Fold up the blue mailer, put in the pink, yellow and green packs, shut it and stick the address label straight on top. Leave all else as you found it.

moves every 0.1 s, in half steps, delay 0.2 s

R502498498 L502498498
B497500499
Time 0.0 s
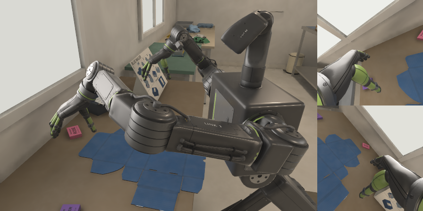C526 R497589511500600500400500491096t515488623i521606624m504606625r487607622l472604602e566591547 L430601412501600500599499510096t515512623i521394624m504394625r487393622l472396602e495559349

B489499495
R506496499 B478498490
B467497485
B458496480
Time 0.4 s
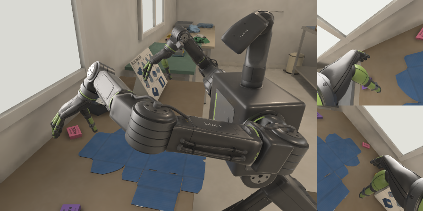C526 R502589512500600500400500493096t515488623i521606624m504606625r487607622l472604602e572591548 L433602415501600500600499509096t515512623i521394624m504394625r487393622l472396602e499558350

B450496476
B442495473
B438495472
B435495470
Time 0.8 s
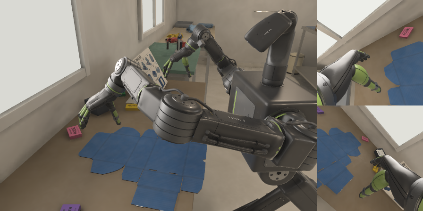C526 R531589521500600499400500499096t515488623i521606624m504606625r487607622l472604602e602591552 L455601428501600500600499502096t515512623i521394624m504394625r487393622l472396602e515558359

B435495470
B435495470
B438495471
B442496472
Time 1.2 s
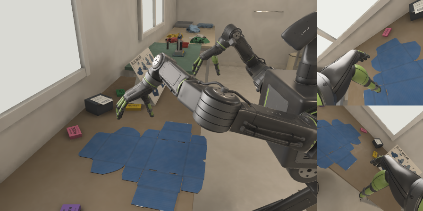C526 R569588529499600500400499508096t515488623i521606624m504606625r487607622l472604602e642591553 L485601443500600499600500493096t515512623i521394624m504394625r487393622l472396602e538559369

B449496476
B456496480
B465497484
B475498488
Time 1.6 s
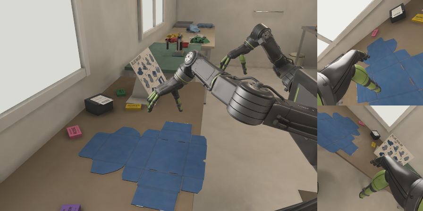C526 R601588533499600500401499516096t515488623i521606624m504606625r487607622l472604602e675591552 L511601454500600499599500485096t515512623i521394624m504394625r487393622l472396602e558559376

B486499493
hold
hold
B500500500
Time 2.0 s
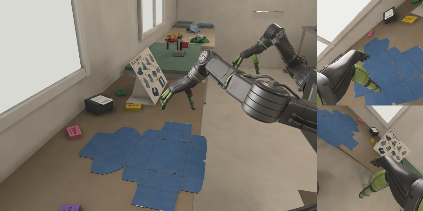C526 R611588533499600500402499518096t515488623i521606624m504606625r487607622l472604602e686591550 L519601457500600499599500483096t515512623i521394624m504394625r487393622l472396602e564559378

B493500498
B484499496
B479499495
B484499497
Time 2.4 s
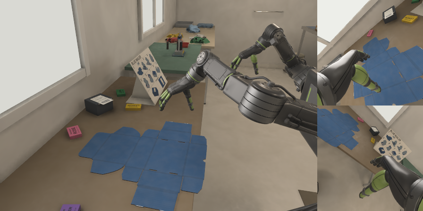C526 R612589534500600500402500519096t515488623i521606624m504606625r487607622l472604602e689591550 L520602457501600499598499482096t515512623i521394624m504394625r487393622l472396602e566559378

hold
hold
hold
hold
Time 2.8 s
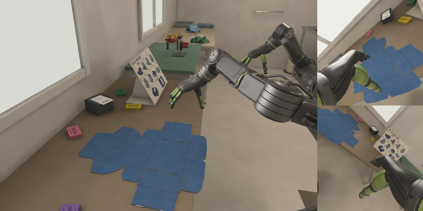C526 R619588533499600500402499519096t515488623i521606624m504606625r487607622l472604602e694591549 L527601457500600500598500482096t515512623i521394624m504394625r487393622l472396602e570559378

hold
hold
hold
hold
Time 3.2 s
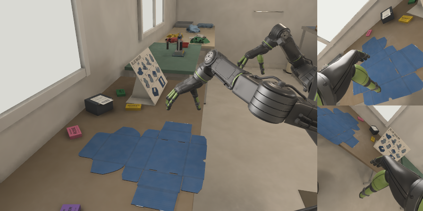C526 R618588533500600500402500519096t515488623i521606624m504606625r487607622l472604602e694591549 L525601457500600499598499482096t515512623i521394624m504394625r487393622l472396602e570559378

hold
hold
hold
L504500501504500497500
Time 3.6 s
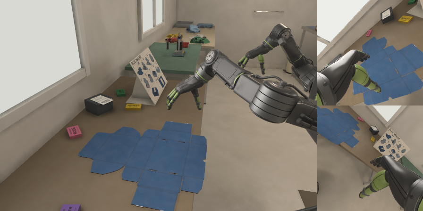C526 R618589533500600500402500519096t515488623i521606624m504606625r487607622l472604602e694591549 L525601457501600499598499482096t515512623i521394624m504394625r487393622l472396602e570559378

L509504506511498492500
L512506512518496486500e497506496
L517508517523496479500e497506494
L521508523530494474500e495510495
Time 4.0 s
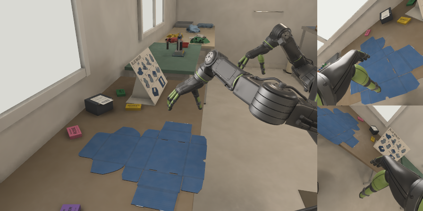C526 R618589533500600500402500519096t515488623i521606624m504606625r487607622l472604602e694591549 L527603459506600507598495483096t515512623i521394624m504394625r487393622l472396602e570560377

L526508530537490469500e494516489
L529502535542486464500e493522487
L529494537547484457500e493520487
L526484540552480450500e495524483
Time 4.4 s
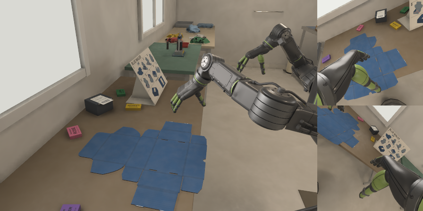C526 R618588533500600500402500519096t515488623i521606624m504606625r487607622l472604602e694591549 L533604467526591533596477486096t515512623i521394624m504394625r487393622l472396602e569563375

L522470539557476445500e494526479
L513456536559470438500e494530479
L499444529563466433500e494532477
L483432519564462429500e495532474
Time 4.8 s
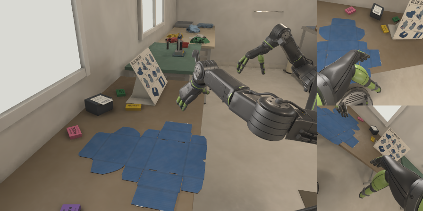C526 R618589533500600500402500519096t515488623i521606624m504606625r487607622l472604602e694591549 L538597478547553570582444487096t515512623i521394624m504394625r487393622l472396602e567569370

L465424507567458422500e495534474
L443420490568456416500e498536470
Re504498499 L421424468567454412500e498538470
L399432448568452408500e498540470
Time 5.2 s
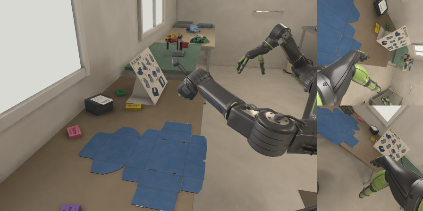C526 R618588533500600500402500519096t515488623i521606624m504606625r487607622l472604602e694591549 L529579481532486594547416472096t515512623i521394624m504394625r487393622l472396602e566576364

L382450427569450403500e502540467
L370468406569450401500e506538466
L367500389567450402500e506540468
Re500502500 L369516376570452399500e507536472
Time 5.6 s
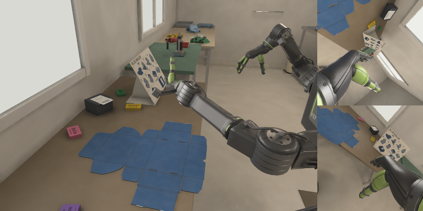C526 R618589533500600500402500519096t515488623i521606624m504606625r487607622l472604602e694591549 L502567466469440574503422437096t515512623i521394624m504394625r487393622l472396602e567584357

L385538375573458401500e507534474
L402550380575462402500
L417564383577464402500
L434578390578466406500
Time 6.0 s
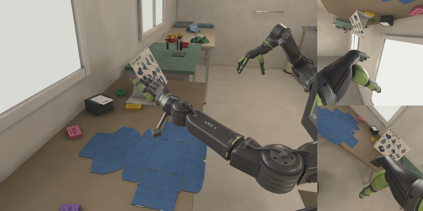C526 R618589533500600500402500519096t515488623i521606624m504606625r487607622l472604602e694591549 L474575437411461523488472405096t515512623i521394624m504394625r487393622l472396602e569591351

L450590399575468411500
L467594413570472418500
L484592426567474422500
L496590436564474427500
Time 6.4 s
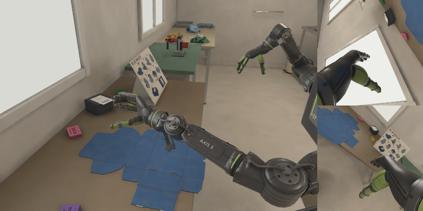C526 R618588533500600500402500519096t515488623i521606624m504606625r487607622l472604602e694591549 L462596415403523495512529405096t515512623i521394624m504394625r487393622l472396602e570598348

L507582450559476434500
L515576459554478439500
L518564468546482444500
L520552476540484452500e506504489
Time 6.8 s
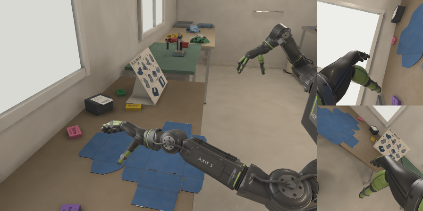C526 R618589533500600500402500519096t515488623i521606624m504606625r487607622l472604602e694591549 L463617404428570500550551430096t515512623i521394624m504394625r487393622l472396602e573603346

L521542482535486461500
L520534486531488468500
L517524491523492473500
L511516492517494481500
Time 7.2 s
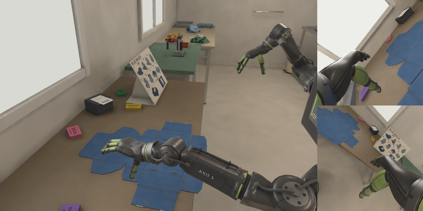C526 R618589533500600500402500519096t515488623i521606624m504606625r487607622l472604602e694591549 L469628400452586516572549451096t515512623i521394624m504394625r487393622l472396602e574605343

L507508495510496490500
L506502497
L504498499500500498500
hold
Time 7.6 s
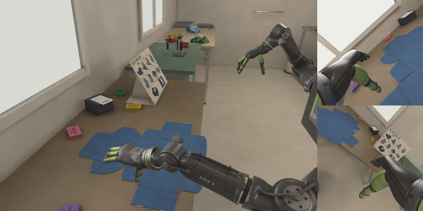C526 R618589533500600500402500519096t515488623i521606624m504606625r487607622l472604602e694591549 L470631400460589522578546457096t515512623i521394624m504394625r487393622l472396602e575606343

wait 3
L502496498
L501494496
hold
hold
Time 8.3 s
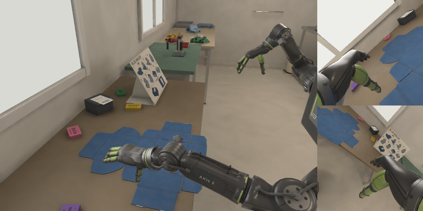C526 R618589533500600500402500519096t515488623i521606624m504606625r487607622l472604602e694591549 L470631400461589522578545457096t515512623i521394624m504394625r487393622l472396602e574606343

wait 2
R502498500
R498498502498502502500
R495500507497504505500
R494500511495504505500e500512498
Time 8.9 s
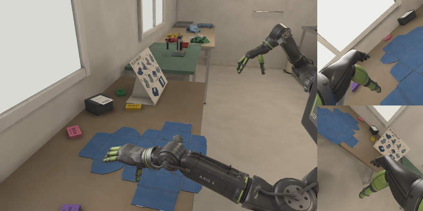C526 R617589534499600499402499520096t515488623i521606624m504606625r487607622l472604602e694591549 L470630400461589522578545457096t515512623i521394624m504394625r487393622l472396602e574606343

R491502516493504505500e498518498
R486504521491506508500e500522498
R482506526490508510500e501522496
R481508528488510510500e501526496
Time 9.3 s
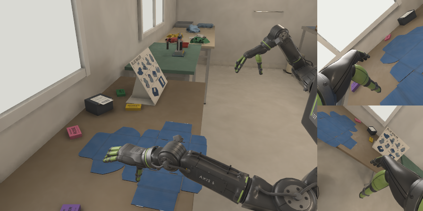C526 R614590538494600493403496524096t515488623i521606624m504606625r487607622l472604602e694595549 L470631400461589522578545457096t515512623i521394624m504394625r487393622l472396602e574606343

R478512533488512512500e499530494
R474516535488512512500e493534493
R471522540486512513500e490538492
R467528541484510513500e488540492
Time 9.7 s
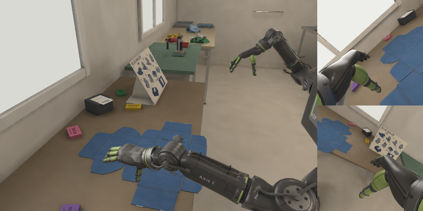C526 R609593545486598485406491532096t515488623i521606624m504606625r487607622l472604602e693601547 L470630400461589522578545457096t515512623i521394624m504394625r487393622l472396602e574606343

R463534540484510513500e484546491
R456538539486512513500e478546492
R452544536486512513500e474544491
R445552531486510513500e467548488
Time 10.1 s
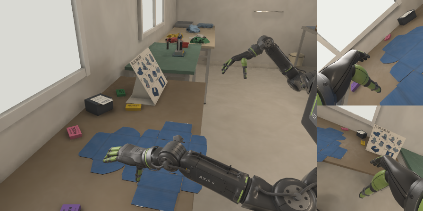C526 R600600553475594475410487541096t515488623i521606624m504606625r487607622l472604602e690610546 L470630400461589522578545457096t515512623i521394624m504394625r487393622l472396602e574606343

R437554524488508510500e461546487
R430558517488506510500e455544488
R422560509490504510500e449542487
R414562498493502507500e442540486
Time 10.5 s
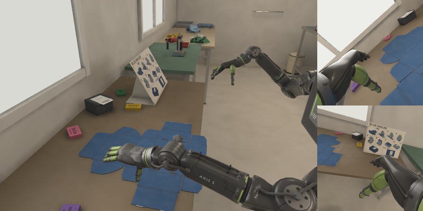C526 R586613559466588467413485547096t515488623i521606624m504606625r487607622l472604602e681619543 L470630400461589521578545457096t515512623i521394624m504394625r487393622l472396602e574606343

R410558486495500507500e436534486
R406556475497498507500e434532484
R400552464501496506500e430526483
R398544456505494505500e428518483
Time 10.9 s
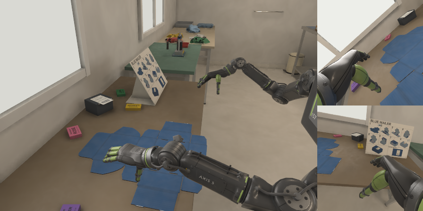C526 R566626557463585463414483548096t515488623i521606624m504606625r487607622l472604602e668626541 L470630400461589521578545457096t515512623i521394624m504394625r487393622l472396602e574606343

R399536448509492506500e426512484
R397530440511490506500e426506484
R403520437513488506500e426498484
R408512436518488507500e428492483
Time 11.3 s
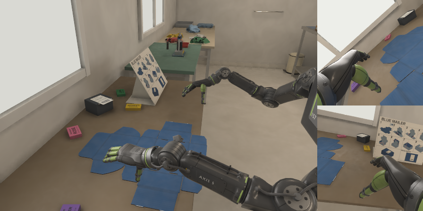C526 R540636545463586466411477540096t515488623i521606624m504606625r487607622l472604602e651629537 L470631400461589521578545457096t515512623i521394624m504394625r487393622l472396602e574606343

R414506433520488506500e432488482
R418500432520486506500e432484482 L504498499
R425494437522486508500e435480482
R432490442524488508500e442478483
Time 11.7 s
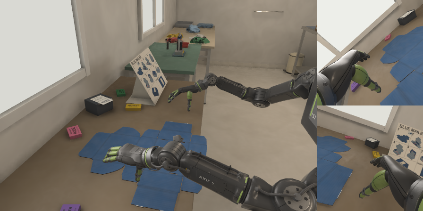C526 R523638533463589473409470528096t515488623i521606624m504606625r487607622l472604602e636626534 L470630400460589522578545457096t515512623i521394624m504394625r487393622l472396602e574606343

R439484444524490508500e446476484
R448484451522490508500e452476485
R455482456520490508500e459476485
R460482463520490506500e463476487
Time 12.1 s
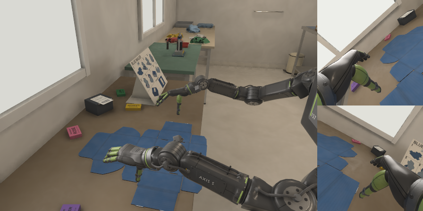C526 R509636522460590486409462514096t515488623i521606624m504606625r487607622l472604602e625621530 L470631400461589522578545457096t515512623i521394624m504394625r487393622l472396602e575606343

R468482469518492507500e467478488
R472482473516492507500e473482489
R479486477513494506500e476484490
R485490485511496502500e482488491
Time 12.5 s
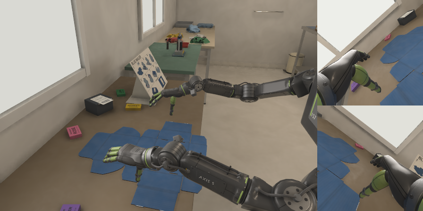C526 R500632515456590496410456501096t515488623i521606624m504606625r487607622l472604602e618616528 L470631400461589522578545457096t515512623i521394624m504394625r487393622l472396602e575606343

R492490489507498503500e489490496
R497492494e493494497
hold
R502498500
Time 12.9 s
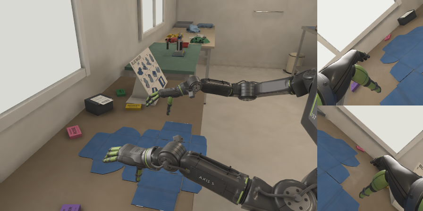C526 R498631513455589499411455498096t515488623i521606624m504606625r487607622l472604602e616614527 L470630400461589522578545457096t515512623i521394624m504394625r487393622l472396602e575606343

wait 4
R504496499
R506496499
hold
hold
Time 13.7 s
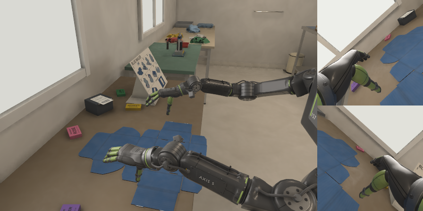C526 R499631513455589499411455499096t515488623i521606624m504606625r487607622l472604602e616614527 L470630400461589522578545457096t515512623i521394624m504394625r487393622l472396602e575606343

Rt500502501i500498501m500498500r500498500l500498501 Lt500498501i500502501m500502500r500502500l500502501
Rt500512501i500488501m500488500r500488500l500491505 Lt500489501i500512501m500512500r500512500l500509505
Rt500511501m500488500r500488500 Lt500489501m500512500r500512500
Rt500513500i500488500m500488500r500489500l501493503 Lt500487500i500512500m500512500r500512500l501507503
Rt500512500i500489500m500488500r500488500l501489503 Lt500488500i500511500m500512500r500512500l501511503
